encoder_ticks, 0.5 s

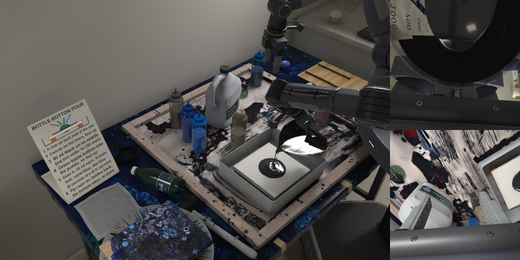R joints -6 28 1 85 -22 71 2, 505 -217 1092, 0 0 -100, -22 98 0, 74. L joints 8 61 40 80 -22 95 -126, 390 47 1000, -69 -11 -71, 16 -99 0, 12. Torso joints 581. Base. Camera 836 1064 1854, -2 -76 -64, -100 3 0
1982,2362,2056,3018,1803,2850,2067,74,2138,2745,2501,2955,1797,3126,612,12,581,0,0,2048

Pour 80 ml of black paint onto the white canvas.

1982,2362,2056,3018,1803,2850,2067,74,2138,2744,2501,2955,1797,3127,612,0,581,0,0,2048
